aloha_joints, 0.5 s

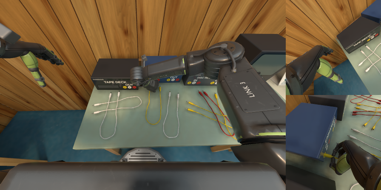R joints 95 7 -115 89 -112 89 13, 531 -39 841, 52 20 -83, -3 -97 -26, 0, tips 18 37 106, 21 54 108, 7 45 63, -10 43 56, -22 42 51. L joints 101 85 -67 127 86 -88 42, 379 341 1078, 1 0 -100, -100 0 -1, 96, tips 15 12 123, 21 -106 124, 4 -106 125, -13 -107 122, -28 -104 102. Torso joints 367. Base. Head 0 54. Camera 92 2 1326, 59 0 -81, 0 -100 0
[1.755, 1.484, -1.173, 2.219, 1.496, -1.544, 0.725, 1.00, 0.015, 0.012, 0.123, 0.021, -0.106, 0.124, 0.004, -0.106, 0.125, -0.013, -0.107, 0.122, -0.028, -0.104, 0.102, 1.650, 0.115, -2.009, 1.558, -1.955, 1.546, 0.226, 0.00, 0.018, 0.037, 0.106, 0.021, 0.054, 0.108, 0.007, 0.045, 0.063, -0.010, 0.043, 0.056, -0.022, 0.042, 0.051, 0.367, 0.000, 0.000, 0.000, 0.001, 0.941]

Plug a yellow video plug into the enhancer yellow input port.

[1.756, 1.486, -1.172, 2.221, 1.497, -1.544, 0.726, 1.00, 0.015, 0.012, 0.123, 0.021, -0.106, 0.124, 0.004, -0.106, 0.125, -0.013, -0.107, 0.122, -0.028, -0.104, 0.102, 1.651, 0.119, -2.010, 1.582, -1.963, 1.552, 0.247, 0.00, 0.018, 0.046, 0.102, 0.021, 0.045, 0.103, 0.007, 0.044, 0.063, -0.010, 0.043, 0.056, -0.022, 0.042, 0.051, 0.367, 0.000, 0.000, 0.000, -0.001, 0.941]
